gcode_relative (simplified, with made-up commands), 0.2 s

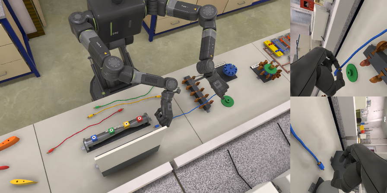R 653 -31 62, 4 -63 -77, 100 2 4, 13, tips 18 27 106, 17 67 107, 6 43 74, -10 40 66, -21 39 60. L 662 366 110, 1 55 -84, -100 1 0, 3, tips 18 -34 106, 19 -58 107, 6 -45 62, -10 -43 55, -22 -42 51. Base. Camera 1003 -374 1120, -43 29 -86, 46 89 7

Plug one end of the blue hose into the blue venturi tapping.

T1 G91 G1 X-0.1 Y-1.7 Z-0.4 A0.0 B0.0 C0.0 S12.8
T2 G91 G1 X0.0 Y-1.9 Z0.1 A0.0 B0.0 C0.0 S0.0
